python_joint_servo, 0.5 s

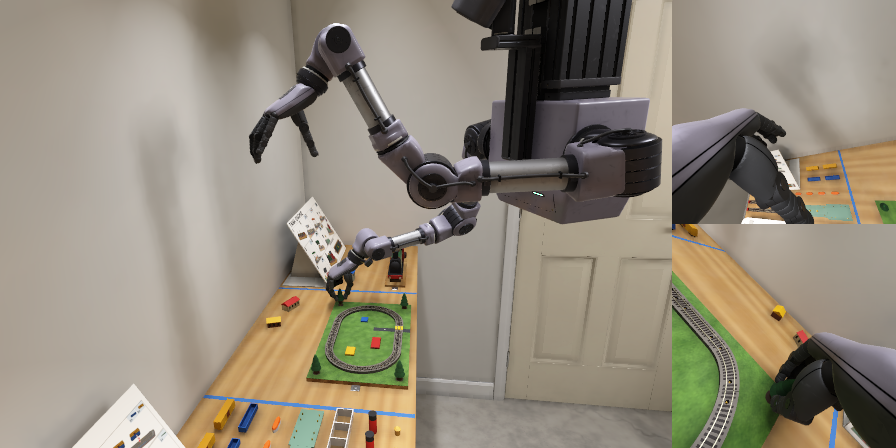R joints -12 33 94 23 -44 16, 425 -474 907, 2 1 -100, 99 -16 2, 15, tips 15 31 124, 22 61 125, 5 62 126, -12 42 57, -28 39 52. L joints 80 -22 71 162 115 -172, 623 -33 1484, 0 0 -100, -100 0 0, 96, tips 15 12 123, 26 -105 124, 5 -106 125, -16 -106 122, -40 -102 103. Torso joints 790. Base. Camera 721 843 1606, -21 -93 -30, -97 23 -5
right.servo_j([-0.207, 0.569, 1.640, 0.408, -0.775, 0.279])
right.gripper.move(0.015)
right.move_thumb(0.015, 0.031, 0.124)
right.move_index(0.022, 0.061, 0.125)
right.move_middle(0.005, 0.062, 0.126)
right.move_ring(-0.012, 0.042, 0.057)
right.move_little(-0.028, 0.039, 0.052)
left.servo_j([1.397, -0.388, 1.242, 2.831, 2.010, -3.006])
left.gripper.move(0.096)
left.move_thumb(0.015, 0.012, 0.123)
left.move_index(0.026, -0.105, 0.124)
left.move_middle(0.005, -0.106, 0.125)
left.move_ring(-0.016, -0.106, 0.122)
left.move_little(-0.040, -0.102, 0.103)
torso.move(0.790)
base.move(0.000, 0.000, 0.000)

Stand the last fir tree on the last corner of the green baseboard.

right.servo_j([-0.197, 0.552, 1.613, 0.406, -0.759, 0.260])
right.gripper.move(0.001)
right.move_thumb(0.015, 0.037, 0.123)
right.move_index(0.022, 0.058, 0.125)
right.move_middle(0.005, 0.058, 0.124)
right.move_ring(-0.011, 0.042, 0.058)
right.move_little(-0.027, 0.039, 0.052)
